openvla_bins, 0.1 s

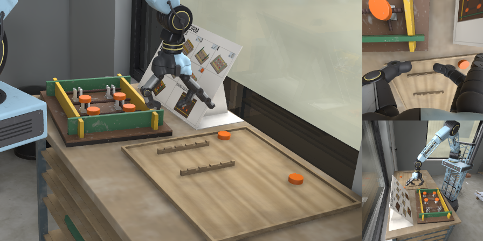R -37 -40 1780, -7 92 39, 95 -7 31, 48, tips 0 -37 158, 30 123 159, 0 35 160, -30 125 157. Camera 1556, 6 -92 -39

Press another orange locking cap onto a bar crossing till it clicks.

146 131 127 126 144 134 81 128 128 128 128 128 128 128 128 128 128 128 128
